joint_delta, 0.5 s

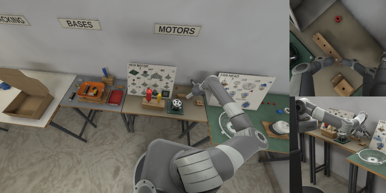R joints 61 108 90 90 105 -87 -90, 691 -76 45, 20 26 -95, 79 -61 0, 20, tips 0 -23 158, 30 125 157, 0 20 160, -30 119 162. Torso joints 853. Base. Camera 9 175 910, 54 14 -83, 26 -97 0

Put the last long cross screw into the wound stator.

R502501499500499501498489t500506500i500501500m500495500r500506494
